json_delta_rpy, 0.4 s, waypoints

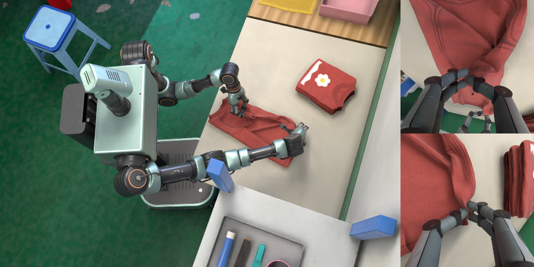R 677 34 40, 19 49 -85, 63 60 49, 0, tips 0 -6 142, 12 7 145, -12 7 145. L 435 130 66, 14 -40 -91, 62 75 -23, 0, tips 0 6 142, 12 -5 144, -12 -5 144. Base. Camera 506 -471 1695, -15 30 -94, 99 -1 -16

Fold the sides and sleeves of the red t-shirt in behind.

{"right": {"position": {"x": -0.7, "y": -2.3, "z": 0.9}, "thumb": {"thumb_x": 0.0, "thumb_y": 16.7, "thumb_z": -9.6}, "index": {"index_x": 0.0, "index_y": -14.4, "index_z": -7.0}, "middle": {"middle_x": 0.0, "middle_y": -14.1, "middle_z": -6.6}}, "left": {"position": {"x": -0.6, "y": -1.5, "z": -0.2}, "thumb": {"thumb_x": 0.0, "thumb_y": -16.1, "thumb_z": -9.4}, "index": {"index_x": 0.0, "index_y": 12.4, "index_z": -5.7}, "middle": {"middle_x": 0.0, "middle_y": 13.6, "middle_z": -6.8}}, "base": {"forward": 0.1, "left": 0.2, "turn_left": 0.0}}
